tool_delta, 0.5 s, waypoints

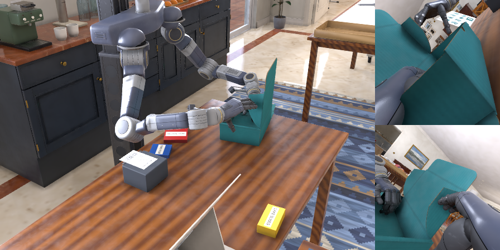R 193 701 1353, 56 72 41, 58 -70 42, 96, tips 15 -12 123, 22 108 123, 4 106 125, -12 107 122, -28 104 102. L 283 832 1562, 6 82 -56, 6 56 83, 0, tips 60 -93 84, 23 -58 116, 6 -64 122, -12 -56 117, -31 -56 103. Base. Camera 1596, -1 48 88, 100 3 0

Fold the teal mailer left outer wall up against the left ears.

R542456457506484518500t500500500i499498501m500500501r500499500l500500500 L500508512498501500500t500500500i500499501m499504501r500501500l500499500 B500500500
